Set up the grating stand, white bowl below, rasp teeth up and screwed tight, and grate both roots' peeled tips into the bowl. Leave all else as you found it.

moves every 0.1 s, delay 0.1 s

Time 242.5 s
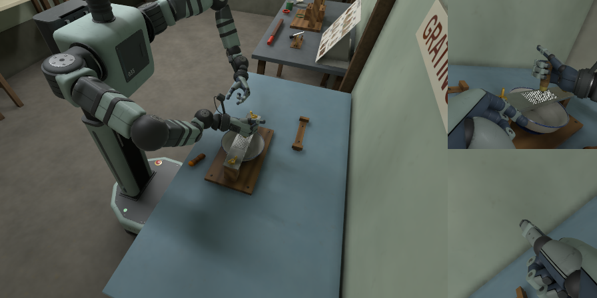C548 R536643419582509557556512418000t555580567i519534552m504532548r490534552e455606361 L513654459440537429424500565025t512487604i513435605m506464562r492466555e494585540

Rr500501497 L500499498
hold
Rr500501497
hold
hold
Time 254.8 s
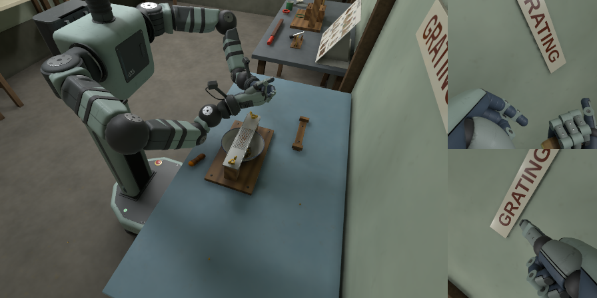C548 R533596415547463580584492446000t555580567i518533550m504531546r490530545e447594349 L533615416469466411405501533025t512487604i513435605m506464562r492466555e503600518

hold
hold
R498500499 L498500501
L498500501
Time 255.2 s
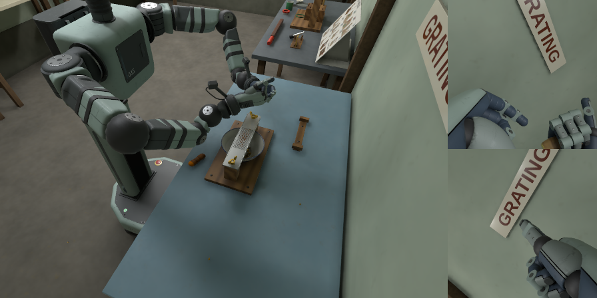C548 R533596415547463580584492446000t555580567i518533550m504531546r490530545e447594350 L533615417469466411405501532025t512487604i513435605m506464562r492466555e503600518

hold
hold
R499499500 L497499490501500499500t500499500i500501500
L494499481501500498500t501495500i501504500m500500499
L493498479501500498500t500498500i500501500m500499500
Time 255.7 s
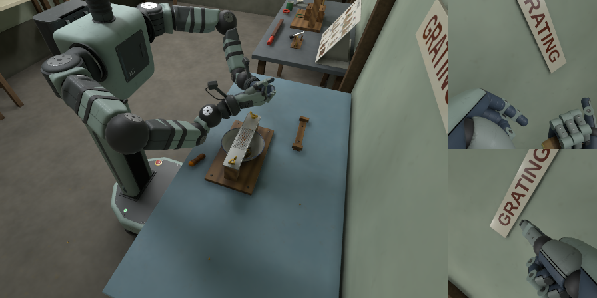C548 R533597415547463580584492446000t555580567i518533550m504531546r490530545e447595349 L533615415469466411405501533024t512486604i513435605m506464562r492466555e503600517

L494498482t500497500i500502500
L494496486t500501500i499500500
L495496490
L496496494
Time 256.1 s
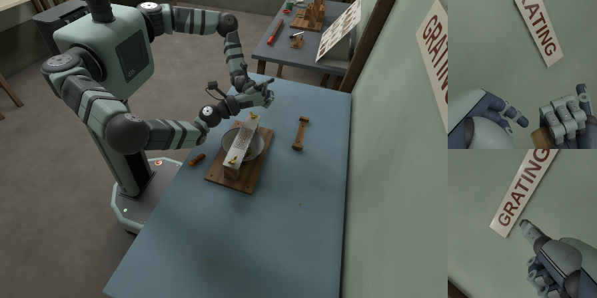C548 R533597414548463580584492446000t555580567i518533550m504531546r490530545e447594349 L531615408468468411405502533021t512484605i513437605m505463562r492466555e504600511

L498498498500500499500m500501500
hold
Lt500498500i500501500
Lt500495500i500505500
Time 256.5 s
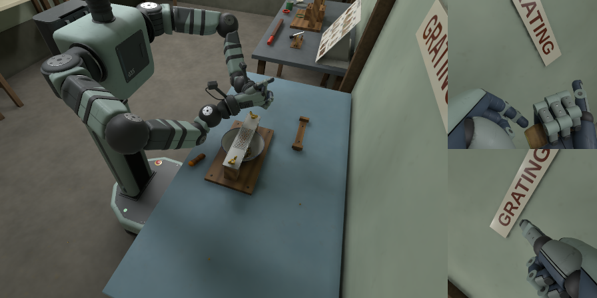C548 R533597414547463580584492446000t555580567i518533550m504531546r490530545e447594349 L530614406468468411406503533022t512485605i512437605m506464562r492466555e505600510

hold
Lt500495500i500505500
Lt500495500i500505500
hold
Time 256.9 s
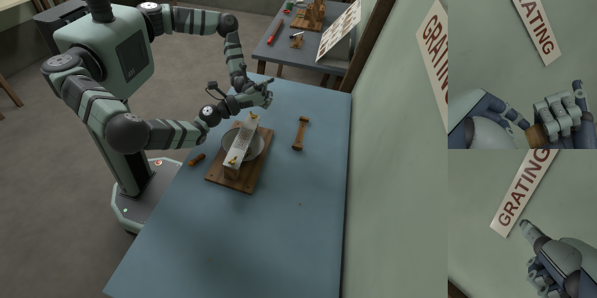C548 R533597414547463580584492446000t555580567i518533550m504531546r490530545e447594349 L530614406468468411406503533014t513480605i512442605m506464562r492466555e505600510

Lt500495500i500505500
Lt500495500i501505500
Lt500501500
Lt500497499i500502499
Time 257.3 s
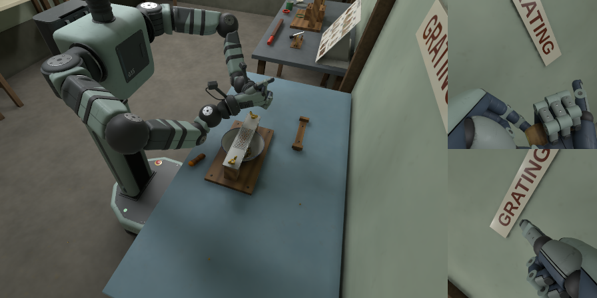C548 R533597414547463580584492446000t555580567i518533550m504531546r490530545e447594349 L530614406468468411406503533009t512477605i513446606m506464562r492466555e505600510

Lt501492498i501506498m500500499r500500499
Lt501486496i501510497m500500497r500500497
Lt502486496i502512497
Lt501486496i502512496m500500497
Li502513496m500500497r500500498
Lr500500498
Li502512496m500500497r500500498
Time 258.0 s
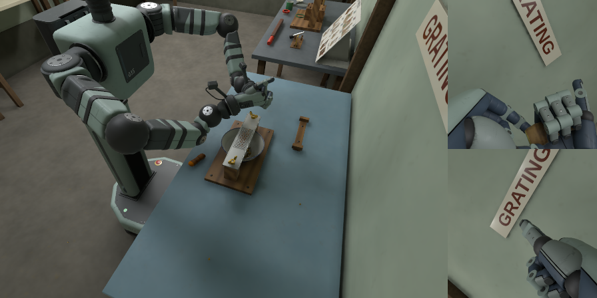C548 R533596414547463580584492446000t555580567i518533550m504531546r490530545e447594349 L530614406468468411406503533007t512475604i513448605m506464558r492466552e505600510

hold
Lt502486496m500500497r500500498
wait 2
L499498501m500499498r500499498
hold
L499498501
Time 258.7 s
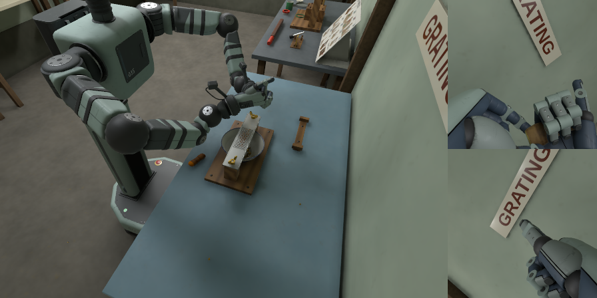C548 R533596414547463580584492446000t555580567i518533550m504531546r490530545e447594349 L530614406468468411406503533007t512475604i513448605m506463553r492465548e505600510

hold
Lr499499499
hold
Lt501493498i501506498
Lt501500500i500501500r501501501
Lt500501500i500499500r501501501
hold
Lt500501500i500499500
hold
Lt501502500i500497500
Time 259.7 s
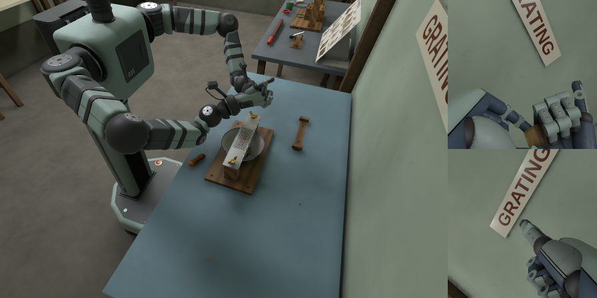C548 R533597414548463580584492446000t555580567i518533550m504531546r490530545e447594349 L530614406468468411406503533011t512478605i513445605m506463553r492465548e505600510

Lt501502500
Li500498500
Lm500501503r500501502
L499499501m500501506r500501505
L499498502501500501500t500499500m500501506
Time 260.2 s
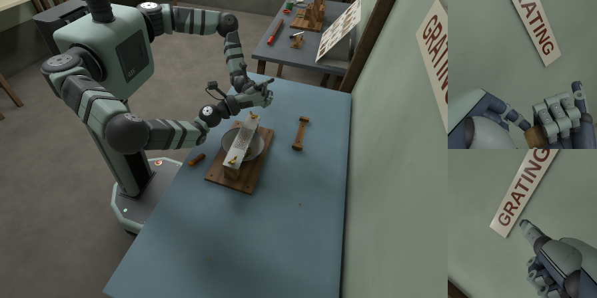C548 R533597414548463580584492446000t555580567i518533550m504531546r490530545e447594349 L530614406468468411406503533014t513480605i513443605m506463554r492466549e505600510

L499498503t500495500i500504500m499500507r500500506
Lt500494500i500506500
L499499501t500494500
Lt500499500i500503500
